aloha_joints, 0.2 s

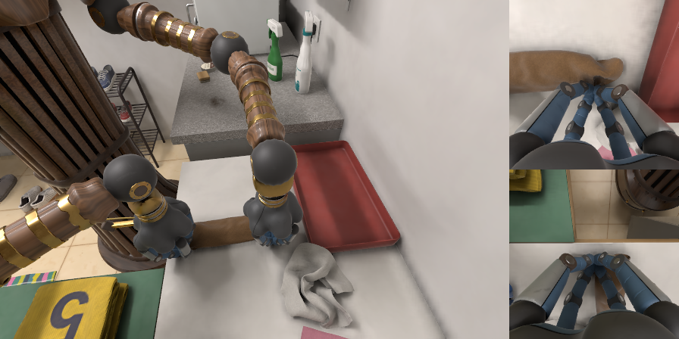R joints 65 77 -97 127 75 -92 -8, 534 -274 842, 0 0 -100, 34 94 0, 4, tips 0 -11 179, 10 -1 180, -2 12 179, -11 2 180. L joints -3 81 -88 59 81 -86 -48, 754 -168 841, 0 0 -100, 34 94 0, 0, tips 0 10 179, 13 1 178, 1 -8 181, -9 0 181. Torso joints 250. Base. Camera 834 -444 1419, -26 62 -74, 94 33 -5
[-0.047, 1.413, -1.544, 1.032, 1.420, -1.509, -0.841, 0.00, 0.000, 0.010, 0.179, 0.013, 0.001, 0.178, 0.001, -0.008, 0.181, -0.009, 0.000, 0.181, 1.138, 1.347, -1.697, 2.214, 1.309, -1.603, -0.136, 0.02, 0.000, -0.011, 0.179, 0.010, -0.001, 0.180, -0.002, 0.012, 0.179, -0.011, 0.002, 0.180, 0.250, 0.000, 0.000, 0.000]

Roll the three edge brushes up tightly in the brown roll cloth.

[-0.046, 1.419, -1.539, 1.029, 1.422, -1.517, -0.845, 0.00, 0.000, -0.012, 0.165, -0.015, 0.000, 0.159, 0.000, 0.027, 0.157, 0.024, 0.000, 0.157, 1.141, 1.353, -1.687, 2.223, 1.321, -1.610, -0.132, 0.00, 0.000, 0.011, 0.165, -0.021, 0.000, 0.157, 0.000, -0.018, 0.158, 0.021, 0.000, 0.157, 0.250, 0.000, 0.000, 0.000]
